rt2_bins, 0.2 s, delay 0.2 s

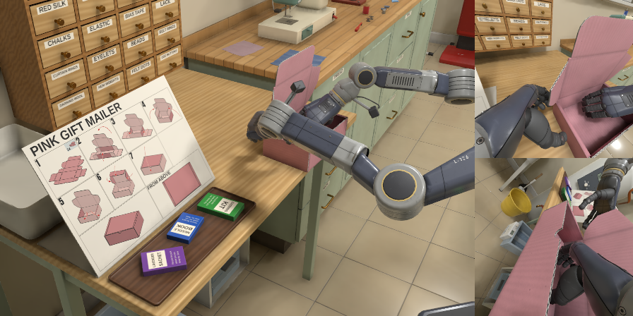R 672 -24 819, 45 -9 -89, 25 97 3, 61, tips 15 9 125, 21 83 125, 4 85 125, -12 86 122, -28 88 109. L 688 147 903, -11 -63 -77, -98 21 -3, 65, tips 15 -8 124, 20 -90 125, 4 -86 125, -13 -86 122, -27 -88 109. Base. Camera 171 1157 1554, 45 -71 -54, -84 -54 0

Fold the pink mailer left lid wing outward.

0 128 128 128 128 128 128 80 128 128 128 128 128 128 128 128 128 128 128 128 128 128 128 126 124 128 128 128 126 93 128 128 128 127 130 128 128 128 128 128 128 128 128 128 128 128 128 128
